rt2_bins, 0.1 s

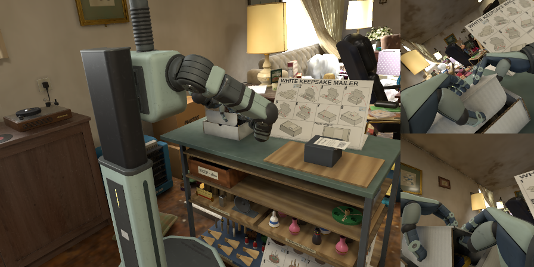R 565 -15 829, 5 96 -26, 84 10 54, 5, tips 10 26 104, 17 38 104, 4 48 103, -10 54 102. L 534 18 826, 26 -34 -90, -96 1 -28, 58, tips 13 -4 104, 18 -74 105, 4 -75 105, -10 -75 102. Base. Camera -615 -872 1283, 67 65 -35, 67 -74 -9

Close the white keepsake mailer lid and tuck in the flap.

0 128 128 128 128 128 128 255 127 123 131 128 132 130 128 130 129 128 128 128 128 128 127 128 129 128 119 128 128 128 128 128 128 128 128 128 128 128 128 128 128 128
